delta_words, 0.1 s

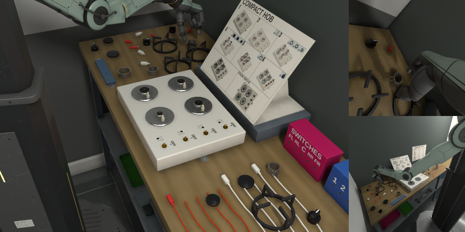R 78 683 1351, 20 96 -21, 71 1 70, 43, tips 20 14 149, 20 98 150, 8 53 90, -13 49 80. Base. Camera 1559, 0 64 77, 100 -1 0

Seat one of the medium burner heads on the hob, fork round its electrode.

R right 1 down 11 away 12 tipaway 0 open 1t500500500i500499500m500500500r500500500 B500500500
